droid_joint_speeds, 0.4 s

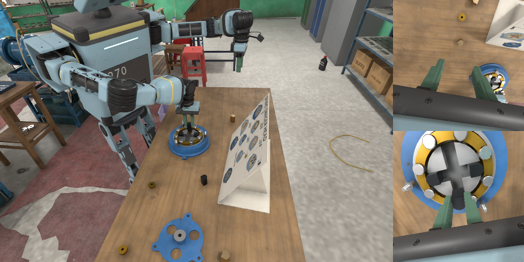R joints 88 -6 -106 83 -99 74 152, 346 108 93, 0 0 -100, -86 -50 0, 21. L joints 88 59 -65 95 87 -108 57, 460 378 318, -1 0 -100, 38 -93 0, 50. Torso joints 515. Base. Camera 971 -531 745, -53 58 -62, 77 63 -6

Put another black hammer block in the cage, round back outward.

[-0.04, -0.01, -0.03, -0.04, -0.03, -0.03, -0.01, 0.99, 0.00, 0.00, 0.00, 0.00, 0.00, 0.00, 0.00, 0.54, 0.000, 0.000, 0.000, 0.000]
